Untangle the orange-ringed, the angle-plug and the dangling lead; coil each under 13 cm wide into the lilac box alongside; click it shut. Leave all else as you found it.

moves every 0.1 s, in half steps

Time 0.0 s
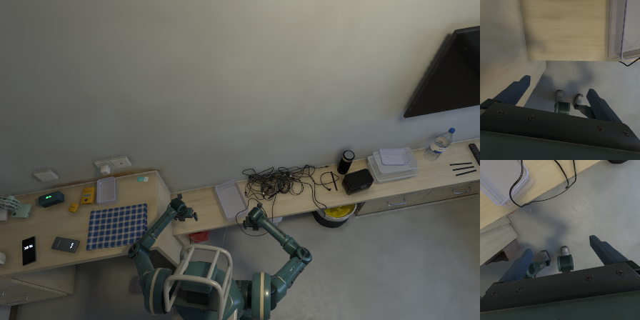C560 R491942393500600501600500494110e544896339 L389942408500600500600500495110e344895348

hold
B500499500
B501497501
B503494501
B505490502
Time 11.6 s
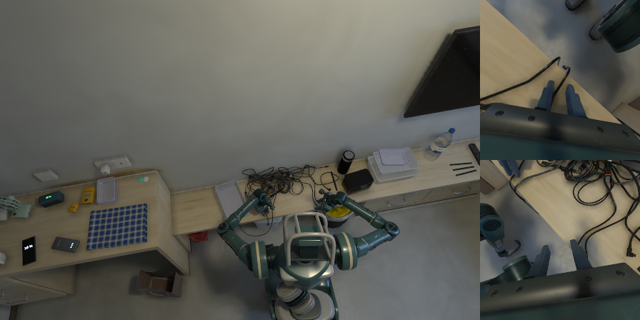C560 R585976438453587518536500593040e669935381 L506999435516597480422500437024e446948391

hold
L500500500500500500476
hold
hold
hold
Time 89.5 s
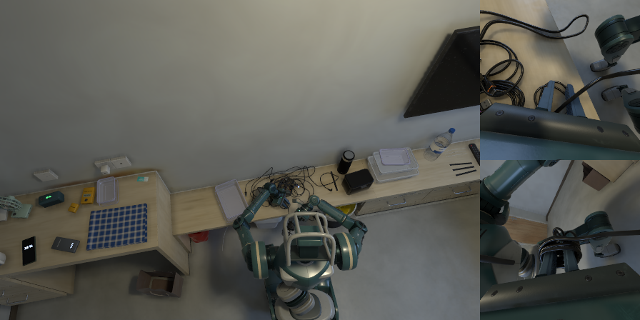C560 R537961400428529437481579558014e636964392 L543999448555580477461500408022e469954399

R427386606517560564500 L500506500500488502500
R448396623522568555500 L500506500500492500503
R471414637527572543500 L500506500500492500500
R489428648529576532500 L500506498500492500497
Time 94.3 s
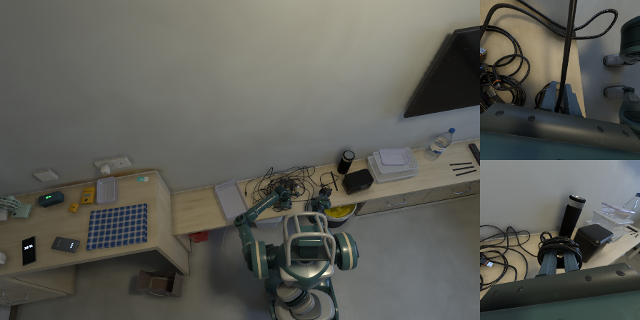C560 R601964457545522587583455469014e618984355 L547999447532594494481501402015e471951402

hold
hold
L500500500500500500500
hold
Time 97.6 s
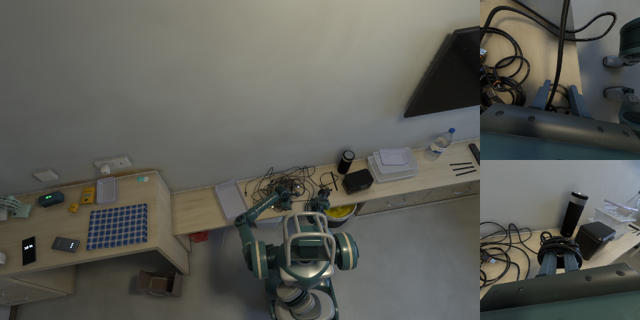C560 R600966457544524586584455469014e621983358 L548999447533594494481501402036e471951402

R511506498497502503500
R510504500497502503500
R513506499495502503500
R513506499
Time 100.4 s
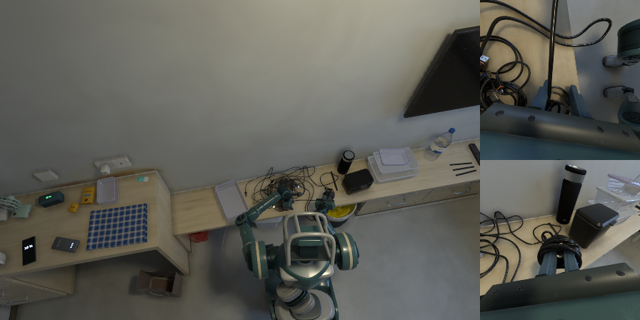C560 R607973456544539581587461471014e623983355 L550996447531595495479502402036e473951403

R484504498 L496454509501500513500
R492502498 L496454507502500511500
L498454508502500511500
L498456508501502513500
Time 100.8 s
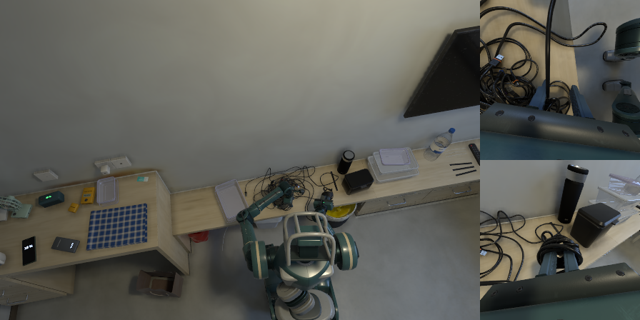C560 R606974456544539581587461471014e621983355 L549986448523597496479501402040e475945407

L496454507501502513500
L497458505502500511500
L499472504501500506500
hold
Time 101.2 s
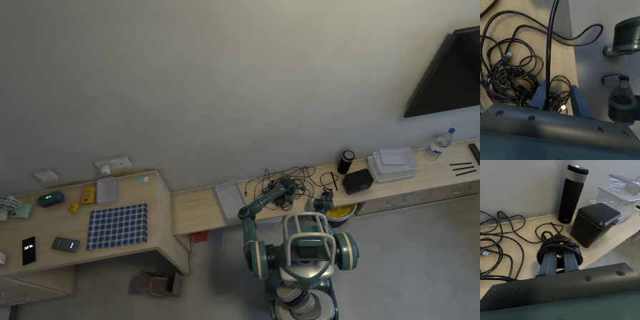C560 R606974456544539581587461471014e621983355 L548979449517598496478500402040e477940410

hold
hold
hold
L503500515500500500460
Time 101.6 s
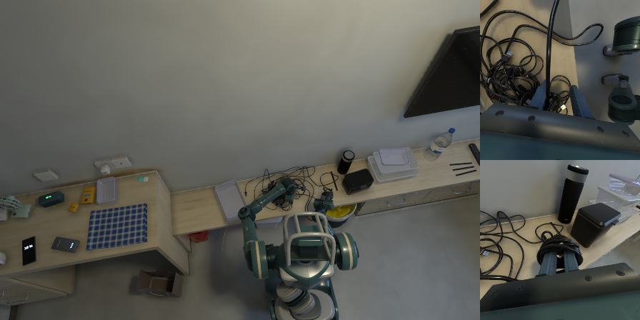C560 R606974456544539581587461471014e621983355 L548979450517598496478500402040e478939410

L504500526
L505498522
hold
hold
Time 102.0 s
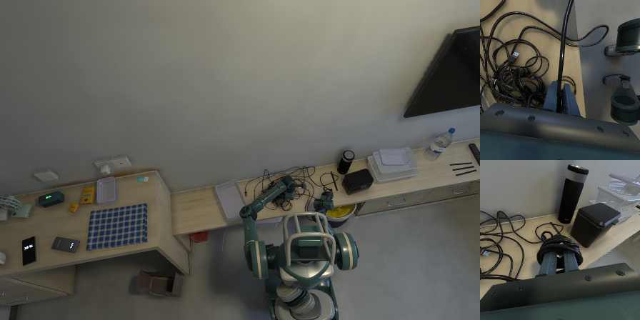C560 R606974456544539581587461471014e621983355 L549979453517598496478500402009e480938411

hold
hold
hold
R500496500 L500498498500502498500
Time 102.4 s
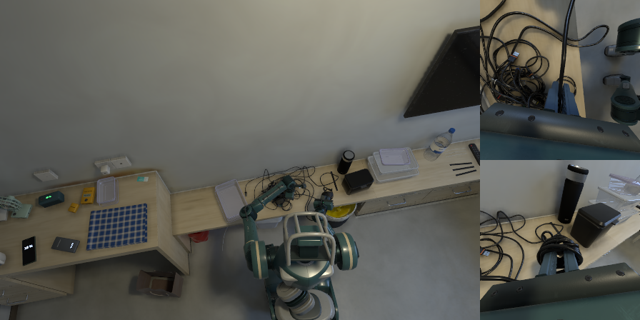C560 R606974456544539581587461471014e621983355 L549979453517598496478500402008e480938411

R503484497 L505490497497506489500
R504468493 L511480497493508478500
R504458491 L514476495491510471500
R504458493 L514474493491512471500
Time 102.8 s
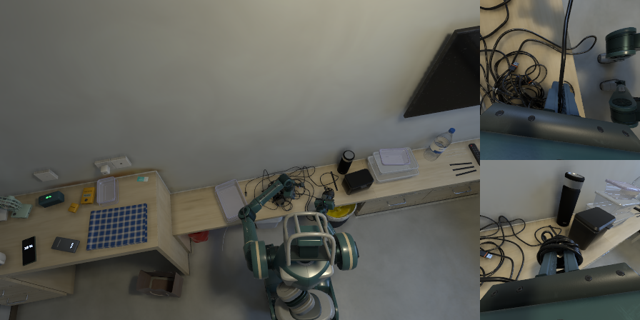C560 R606967454544539581587461471014e621983357 L551976452532594489472499404008e478940410

R506458493 L514472493491512471500
R506456491e499498522 L514472493489512471500
R504458491e500496525 L512474493489512471500
R504462493 L512472493491512471500
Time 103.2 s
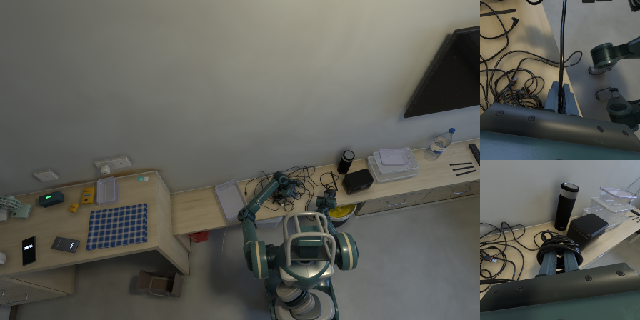C560 R607958452544539581588461471014e621983361 L554970451549584479463498407008e477942409

R503476497 L512470493491512471500
R502490499 L512474495491512471500
L507484496494508482500
L502492499498502493500
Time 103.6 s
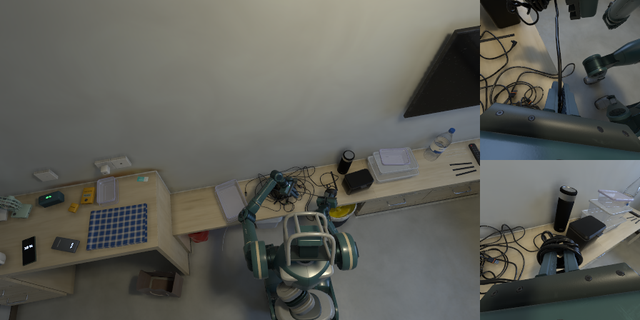C560 R607956452544539581587461471014e620983363 L556966450560574471456500410008e477944408

hold
hold
hold
hold
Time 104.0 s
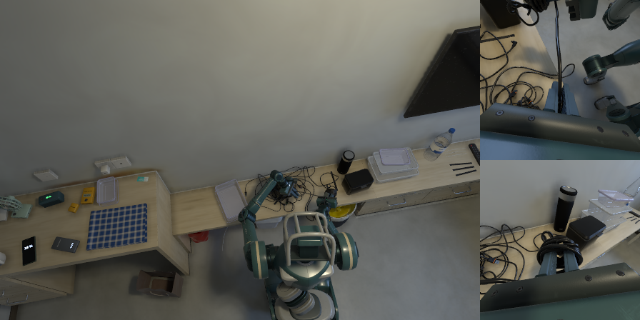C560 R607956452544539581587461471014e620983363 L556966450560574471457500410008e477944408

L496500493500500500522
L493500486
hold
hold
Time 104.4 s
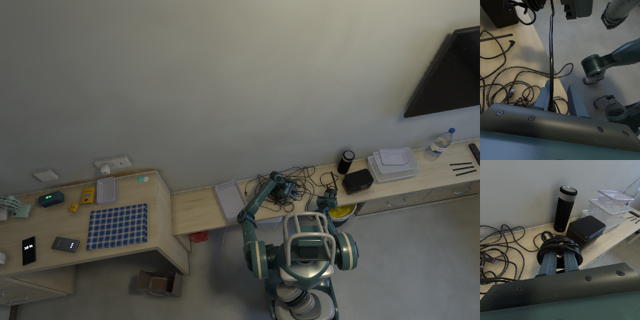C560 R607956452544539581587461471014e620983363 L555966448560574471457500410030e476945407

hold
hold
hold
hold
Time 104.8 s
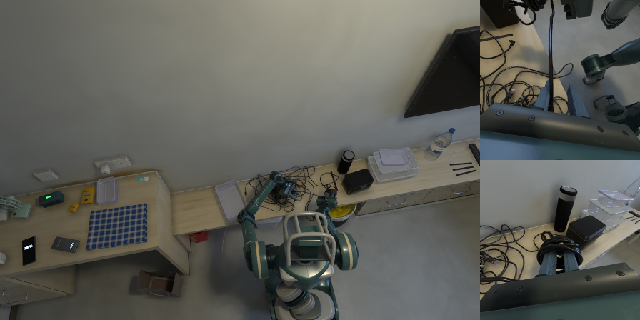C560 R607956452544539581587461471014e620983363 L555966448560574471457500410030e476945407

hold
L504500509500500500470
L508500516
L507500514
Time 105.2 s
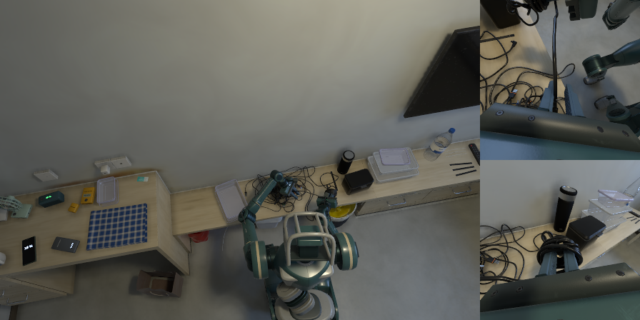C560 R607956452544539581587461471014e620983363 L556966450560574471457500410015e478944408

hold
hold
hold
hold
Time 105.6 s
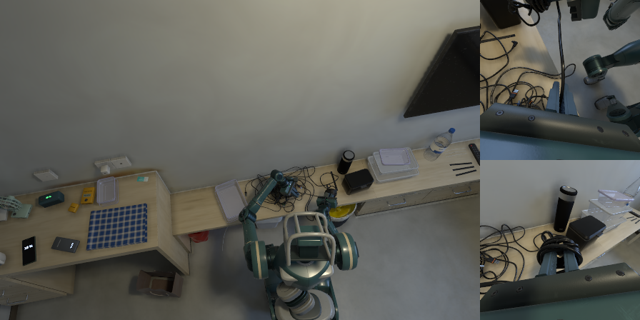C560 R607956452544539581587461471014e620983363 L556966450560574471457500410005e478943409

hold
hold
hold
Re518494511
Re551480529
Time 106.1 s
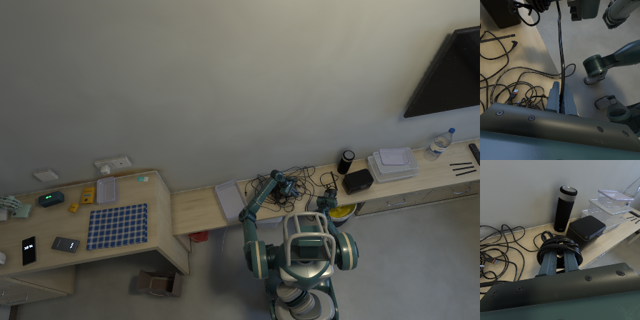C560 R607956452544539581587461471014e621982363 L556966450560574471457500410005e478943409

Re576466543
Re579458548
Re573452548
R500500500e566448549
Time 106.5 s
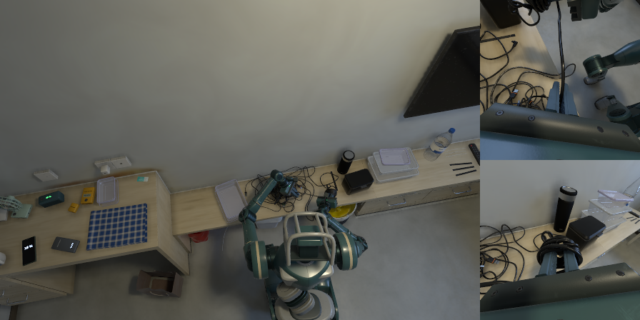C560 R607956452544539581587461471014e637974373 L556966450560574471457500410005e478943409

Re559446547
Re553444546
Re547442542
Re542440541
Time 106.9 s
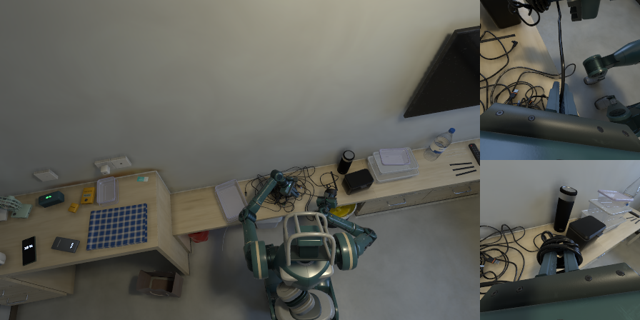C560 R607956452544539581587461471014e648963382 L556966450560574471457500410005e478943409

Re536440539
R502502500e532440539
Re526442535
Re521442534
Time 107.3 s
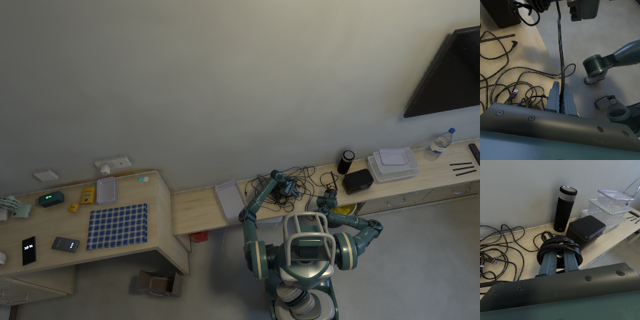C560 R607956452544539581587461471014e654950390 L556966450560574471457500410005e478943409

Re517442533
Re513444530
Re509444529
Re508442529
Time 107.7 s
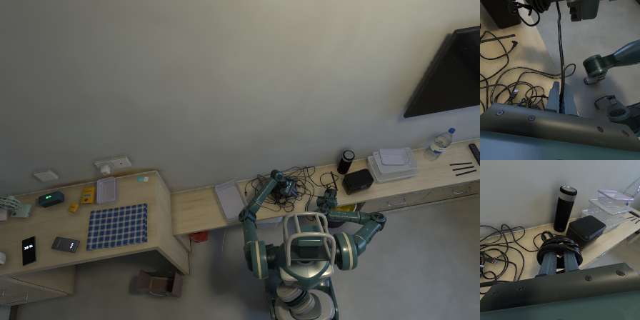C560 R607956452544539581587461471014e657939396 L556966450560574471457500410005e478943409

Re504444528
Re502444525
R500500498498500500500e498446524
R500500498497498497500e496442524
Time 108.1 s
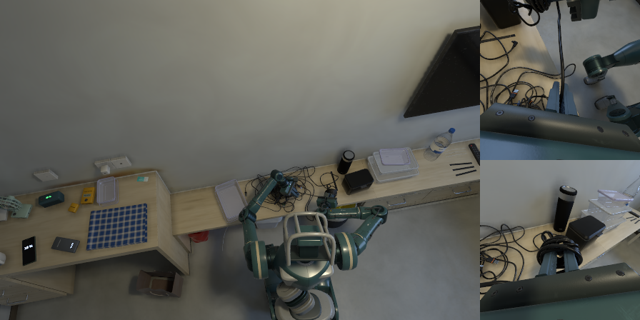C560 R607956452544539581587461471014e658927402 L556966450560574471457500410005e478943409

R497506497482488481500e495446521 L500500498499502498500
R491512496464476462500 L501498494497504495500
R487518495452466451500 L504500493497504495500
R485520494450462451500e498470510 L504500493497504495500
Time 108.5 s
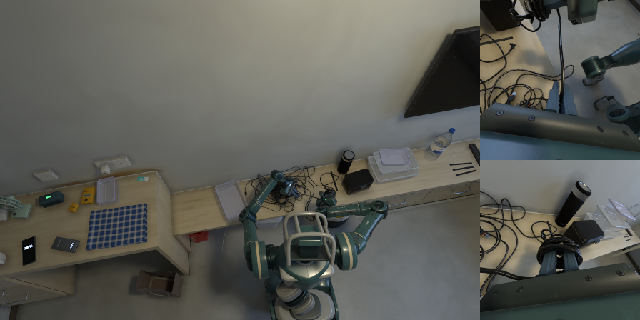C560 R605959451541548577576435499014e656918405 L557966449561572468455500411005e479944408

R481520491452458453500e496468509 L504500493496504493500
R480520491453456456500 L501500494496504493500
R480522491453454456500 L501500494497504495500
R478522490455454458500 L501500494497504495500
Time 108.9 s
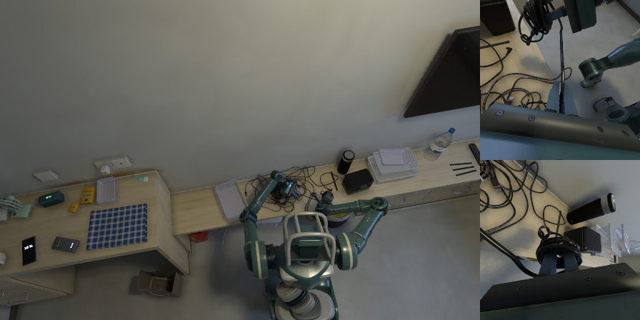C560 R601963450536561571547422542014e655912408 L558966448563569465452499412005e479945408

R476522488456450461500 L502498492495506495500
R475522486455448464500 L502498492496506493500
R475522484457446467500 L504498493498504493500
R473520483458446469500 L503500495497504495500
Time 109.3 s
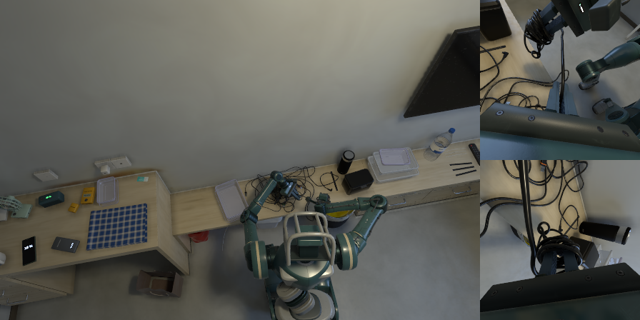C560 R596967447529573562507434575014e653908409 L559966446564566461449499414005e480945408

R474518481460444472500 L504500493497504495500
R474516481461442474500 L504500493495504495500
R476514480464442477500 L502500492495504495500
R477514478468444480500 L503500495497504495500
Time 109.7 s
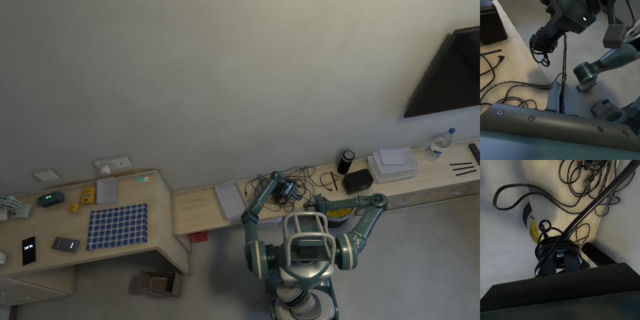C560 R591971443520584551464458583014e652905410 L559966444565562457446498416005e481946407

R483508484479462487500 L501500496
R493502494491484496500 L500500498499502498500
hold
L500498502
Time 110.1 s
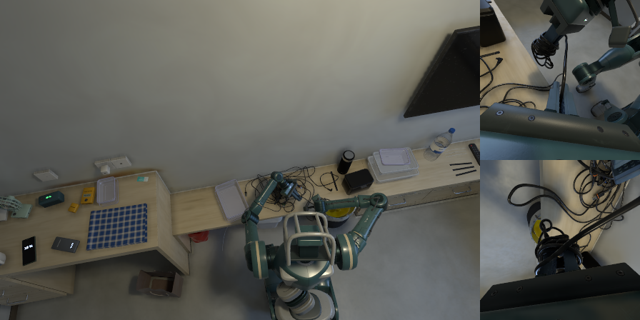C560 R590971442517586547453465581014e652904410 L560966444566561456445499417005e482946407

R500500498498496500500
R492504490489478493500 L500500498500500498500
R484506482478456489500 L501500494499502496500
R479506476472442487500 L501500494497504495500
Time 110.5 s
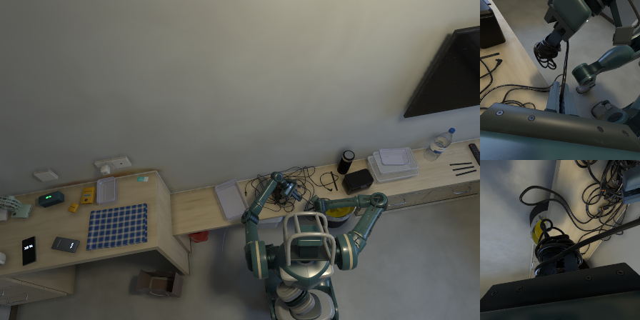C560 R587972439513590541435476573014e652903410 L560966443566560455444499417005e482947407

R479504474472438487500 L503498495495506495500
R481504475476438490500 L504498493495504495500
R481504477475438492500e499484498 L502498492497504495500
R480504479477438494500 L501500494497504495500
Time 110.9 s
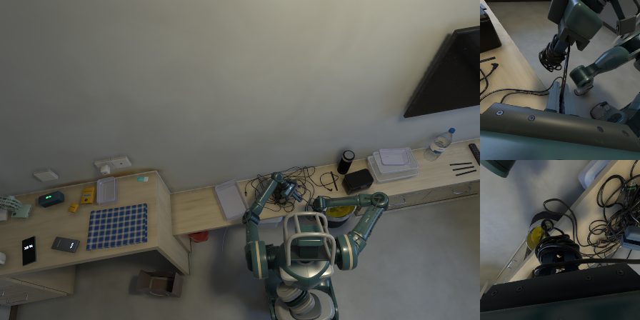C560 R583973434505596528409493541014e652900409 L561966442566557451441499419005e483948407

R478504480479436495500 L501500494495506495500
R478504480482434498500 L504500493495504495500
R476502482484434498500 L502500492497504495500
R475502484486434499500 L501498494498504493500
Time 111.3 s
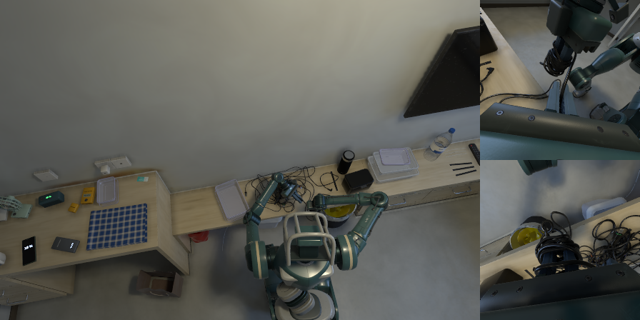C560 R578973431497599516400498496014e652899410 L561966440567553448439499421005e484948406

R476500488487436501500 L501498494496504493500
R479500493494434499500e488494507 L501500494495504495500
R478500497501434496500 L501500494497504495500
R480500499504434493500 L503498495497504495500
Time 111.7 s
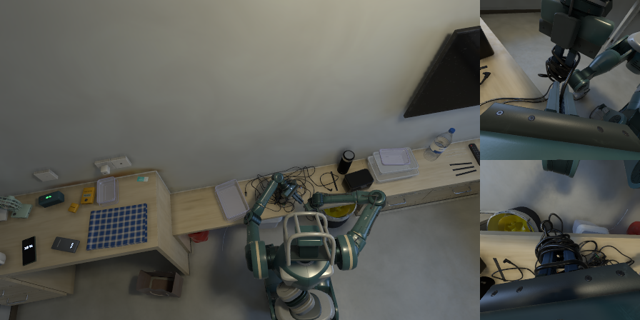C560 R574973430493599511409499458014e649898412 L562966439567550445437500423005e485949406

R482500500504436493500 L503498495495504495500
R488500499503458497500
L500500498499502498500
R500500500500496500500 L500500500
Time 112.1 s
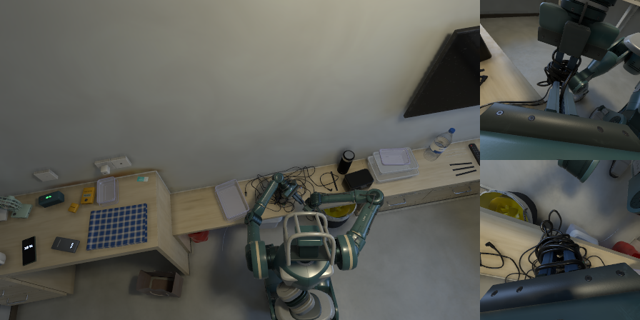C560 R572974430493599511426502433014e647898413 L562966438567547442435500424005e486949406

hold
hold
R500500500502484499500
R500500500503468497500
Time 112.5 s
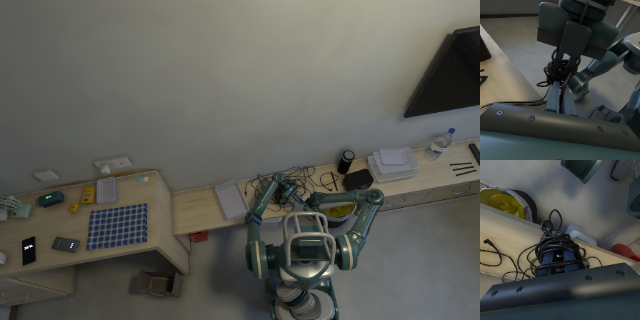C560 R572974430493599511431503427014e647898413 L562966438567547442435500424005e486949406

R500500498503460497500
R500500498503460497500
R500500498503460497500e498492500
R500500498503462497500
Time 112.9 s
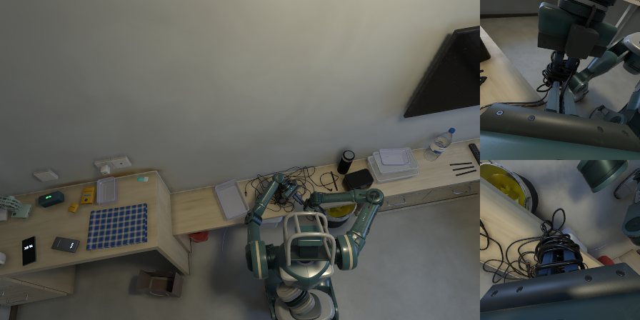C560 R571974430493599510453506412014e646897413 L563966438567547442434500424005e486949406

R501500496503474497500
hold
hold
hold
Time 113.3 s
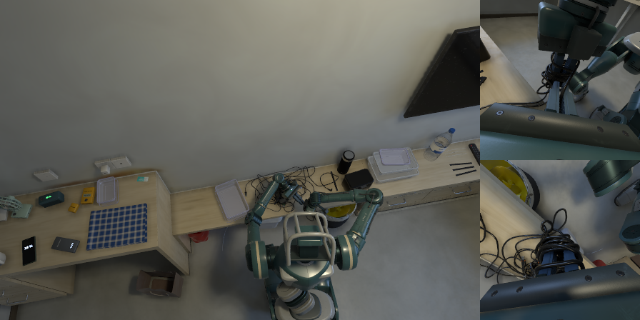C560 R571974431494599510460507409014e646897414 L563966437567547442434500425005e486949406

R501500496499520504500
R501500496499544506500 L494500507500498500535
R503500497499556506500
R500498498499554506500
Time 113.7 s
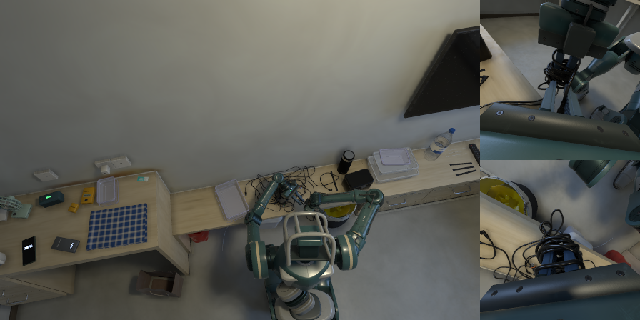C560 R572974430494599511434504425014e646898413 L562966438567547443435500424021e486949406

R500498500497536503500
R500500500
hold
L498496501
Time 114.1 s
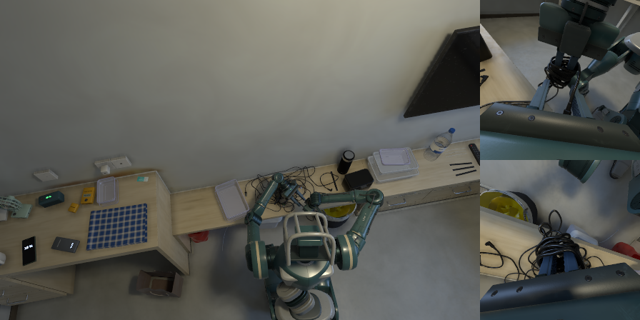C560 R572974430494599510427502432014e646898413 L562966438567547443435500424040e486949406

L485484511
L472472524
L464466530
L463464532
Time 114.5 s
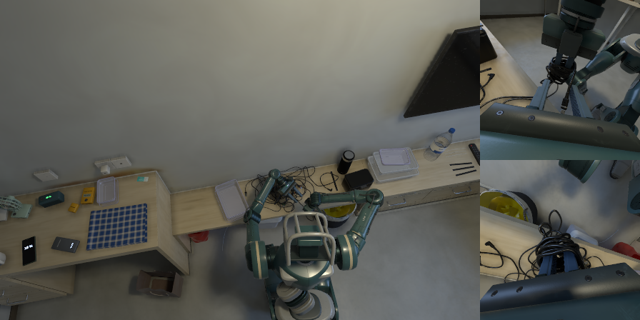C560 R572974430494599510427502432014e646898413 L556960443567547443435500424040e485946408

L463462532
L466466529
L479478518
L492492506
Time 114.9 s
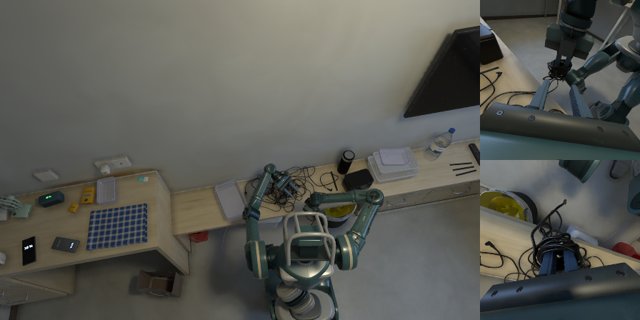C560 R572974430494599510427502432014e646898413 L551954448567547443435500424040e484939411

hold
hold
L500500500
hold
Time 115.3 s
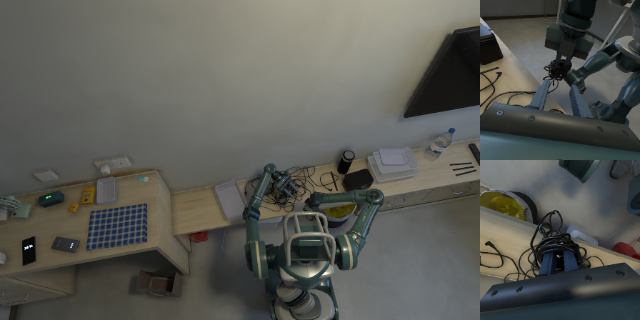C560 R572974430494599510427502432014e646898413 L551954448567547443435500424040e484939411

hold
hold
hold
hold
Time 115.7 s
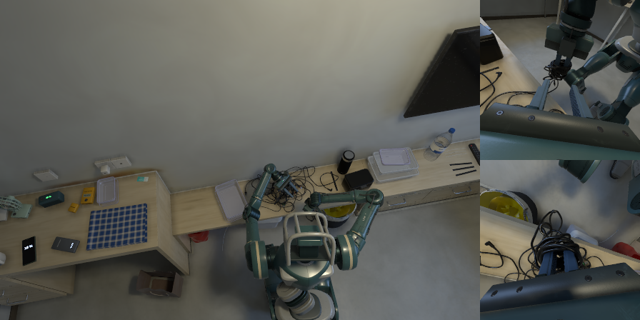C560 R572974430494599510427502432014e646898413 L551954448567547443435500424040e484939411

hold
hold
hold
R500498500e502490499
